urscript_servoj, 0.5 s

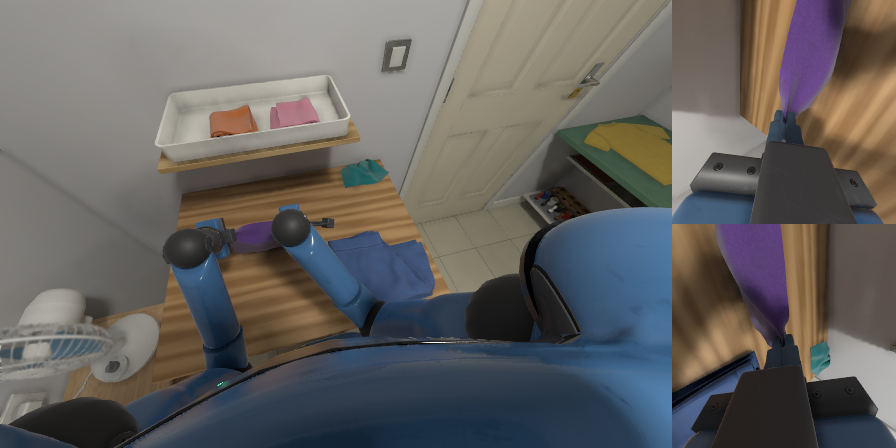R joints -39 13 126 -24 -106 -65, 491 8 952, 62 0 -79, 79 1 62, 5. L joints -3 3 140 -2 -105 -88, 492 199 955, 62 0 -79, -79 0 -62, 4. Torso joints 595. Base. Camera 98 -18 1508, 53 -14 -84, -26 -97 0
servoj([-0.6873, 0.2235, 2.2000, -0.4212, -1.8560, -1.1266]) # right
rq_move(242) # right
servoj([-0.0574, 0.0509, 2.4495, -0.0346, -1.8365, -1.5303]) # left
rq_move(243) # left
set_torso([0.595])
set_base([0.000, 0.000, 0.0000])

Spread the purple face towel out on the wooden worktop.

servoj([-0.6872, 0.2288, 2.2009, -0.4213, -1.8628, -1.1286]) # right
rq_move(247) # right
servoj([-0.0582, 0.0535, 2.4511, -0.0352, -1.8401, -1.5322]) # left
rq_move(249) # left
set_torso([0.645])
set_base([0.000, 0.000, 0.0003])
